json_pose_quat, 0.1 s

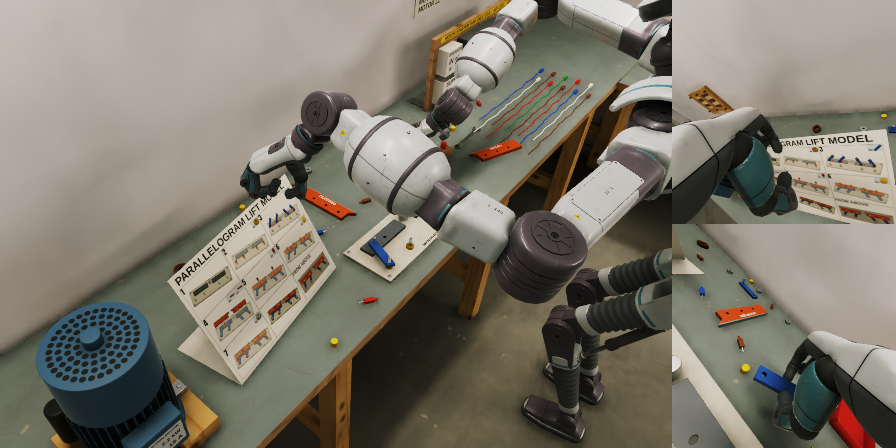R 699 133 77, 0 -1 -100, 95 32 0, 9, tips 24 37 133, 27 77 135, 9 56 79. L 662 737 346, 0 0 -100, -78 -63 0, 21, tips 24 -29 133, 25 -87 135, 9 -54 92. Base. Camera -4 1363 1085, 47 -58 -67, -78 -63 0
{"right": {"position": [0.699, 0.133, 0.077], "rotation": [0.003, 0.583, 0.812, -0.003], "gripper": 0.009, "thumb": [0.024, 0.037, 0.133], "index": [0.027, 0.077, 0.135], "middle": [0.009, 0.056, 0.079]}, "left": {"position": [0.662, 0.737, 0.346], "rotation": [0.001, -0.902, 0.431, -0.002], "gripper": 0.021, "thumb": [0.024, -0.029, 0.133], "index": [0.025, -0.087, 0.135], "middle": [0.009, -0.054, 0.092]}, "base": [0.000, 0.000, 0.000]}

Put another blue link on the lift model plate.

{"right": {"position": [0.667, 0.187, 0.075], "rotation": [-0.005, 0.476, 0.879, 0.000], "gripper": 0.000, "thumb": [0.025, 0.040, 0.132], "index": [0.027, 0.073, 0.134], "middle": [0.009, 0.055, 0.079]}, "left": {"position": [0.662, 0.737, 0.345], "thumb": [0.024, -0.030, 0.133], "index": [0.025, -0.088, 0.135]}}
